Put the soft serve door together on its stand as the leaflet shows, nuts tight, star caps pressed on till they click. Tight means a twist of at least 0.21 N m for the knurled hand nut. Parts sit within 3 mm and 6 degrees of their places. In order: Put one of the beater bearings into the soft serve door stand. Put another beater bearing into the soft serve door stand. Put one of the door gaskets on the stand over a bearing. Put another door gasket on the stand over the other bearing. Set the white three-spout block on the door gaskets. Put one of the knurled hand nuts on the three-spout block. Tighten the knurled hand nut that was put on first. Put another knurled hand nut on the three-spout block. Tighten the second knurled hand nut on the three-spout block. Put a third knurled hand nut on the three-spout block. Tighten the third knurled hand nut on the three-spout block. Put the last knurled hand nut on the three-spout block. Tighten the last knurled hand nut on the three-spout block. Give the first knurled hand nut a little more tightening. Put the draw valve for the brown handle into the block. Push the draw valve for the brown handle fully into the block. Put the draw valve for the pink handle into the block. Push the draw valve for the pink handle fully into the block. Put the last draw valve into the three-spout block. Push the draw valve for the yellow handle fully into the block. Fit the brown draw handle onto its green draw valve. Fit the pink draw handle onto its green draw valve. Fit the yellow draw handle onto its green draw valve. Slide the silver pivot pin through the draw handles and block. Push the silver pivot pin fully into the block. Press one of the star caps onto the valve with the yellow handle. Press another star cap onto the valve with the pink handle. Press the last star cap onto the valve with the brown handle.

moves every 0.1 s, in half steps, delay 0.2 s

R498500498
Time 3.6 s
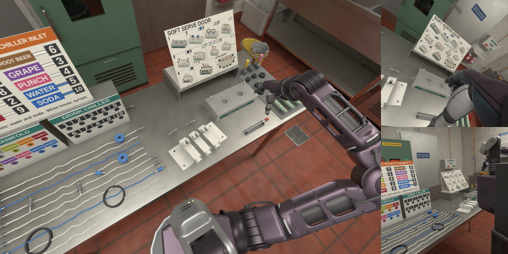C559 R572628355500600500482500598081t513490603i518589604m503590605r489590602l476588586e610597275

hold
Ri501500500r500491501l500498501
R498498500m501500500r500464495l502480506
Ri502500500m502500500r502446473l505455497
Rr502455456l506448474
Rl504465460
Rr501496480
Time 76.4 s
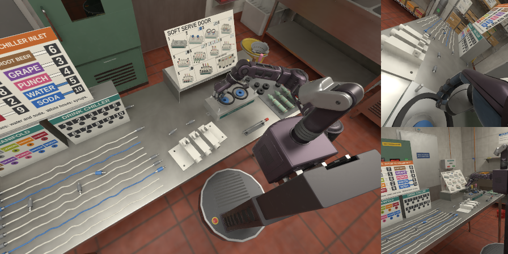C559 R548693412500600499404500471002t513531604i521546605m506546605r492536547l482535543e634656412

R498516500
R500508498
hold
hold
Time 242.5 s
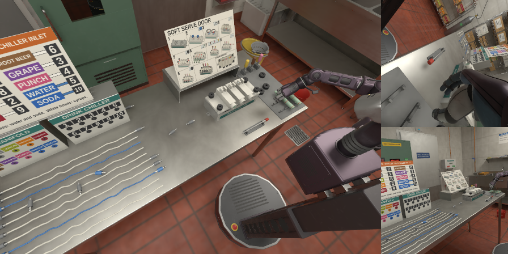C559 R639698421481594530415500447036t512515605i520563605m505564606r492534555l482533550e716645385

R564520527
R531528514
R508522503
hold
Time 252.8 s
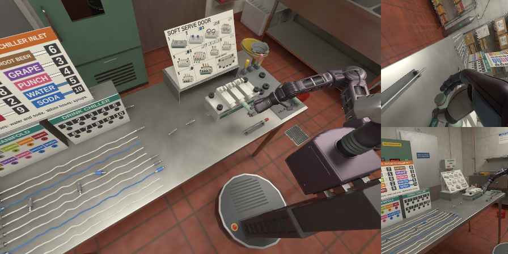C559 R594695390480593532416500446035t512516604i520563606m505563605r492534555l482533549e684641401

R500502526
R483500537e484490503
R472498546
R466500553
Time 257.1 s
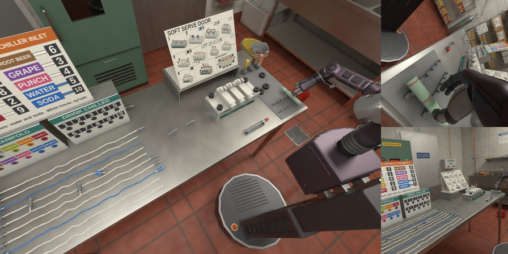C559 R669704436482594529415500448036t512515604i520563606m505563605r492534555l482533549e722650379

R500532498
R498524498
R498512498
hold
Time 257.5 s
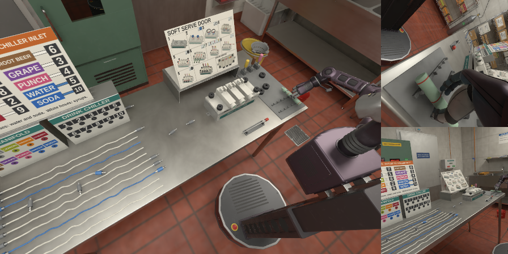C559 R669712436482594529415501447036t512515604i520563606m505563605r492534555l482533549e721652380

R500500498
Rt500505500i500494500m500495500l501499501
hold
Rt500505500i500494500m500495500
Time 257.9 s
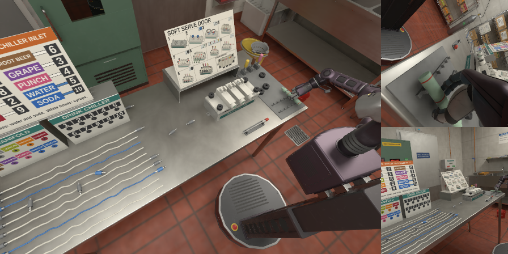C559 R669713436482594529415501447036t512515604i520563606m505563605r492534555l482533549e720653380

Rt500504500i500494500m500495500
Rt500504500i500494500m501495500
Rt500504500i500499500m501495500
Rt500505500i500500499m500500499
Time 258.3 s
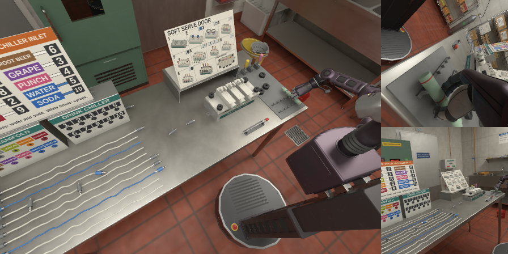C559 R669713436482594529415501447024t512521605i520557606m505557606r492534555l482533550e720653380

Rt500501500i500496499m500498499
Rt501507498i499491498m499494498r500500499l500500499
Rt501513496i499488497m500490497r500500497l500500498
Rt502517494i498487496m499489496
Rl501500498
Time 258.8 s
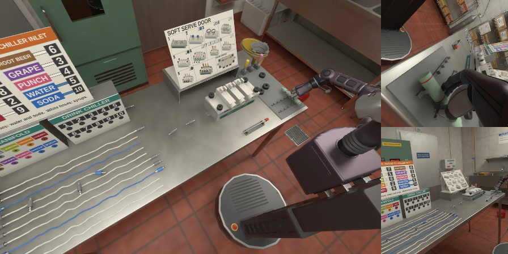C559 R669713436482594529415501447021t513523605i520556606m505557606r492534555l482533550e720653380

Rr500500498l501500498
Rr500500498
Rr500500498l500500498
hold
R500488500r500500498l500500498
R498472498
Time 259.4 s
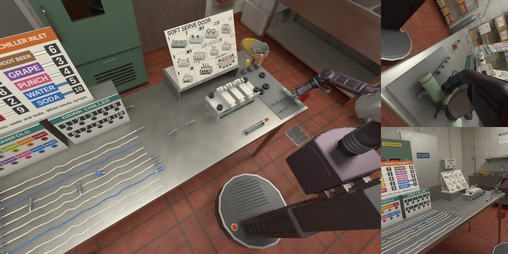C559 R669713436482594529415501447019t512524604i520555606m505555605r492534551l483533546e720653380

R483458487
R457456467r500501498l500501499
R436462451
R421472440500500502500
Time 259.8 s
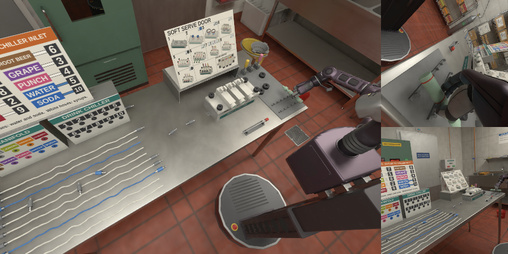C559 R667708435482594529415501447019t513523604i520554606m505554605r492534549l482533545e721651380

R415478437e502486500
R413482435500500502500
R411482435
R410484433
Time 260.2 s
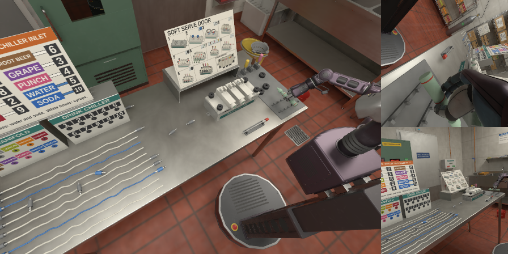C559 R652703423482594530415501447019t513523604i520554606m505554605r492535548l482534544e723649378

R413484435500500502500
R413484435
R413484435502500502500e463488533
R410482433t501517495m500492497r500501499l500501499e449482540
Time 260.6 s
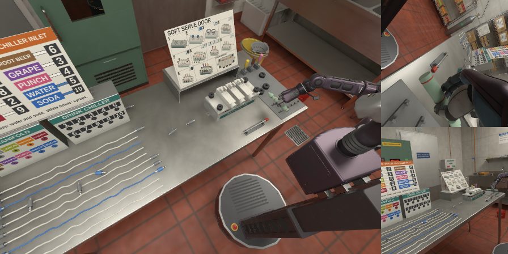C559 R634700411482594530415501447019t513523604i520554606m505554605r492535548l482534544e719648382

R415482435
R421486440
R434488457
R452492480
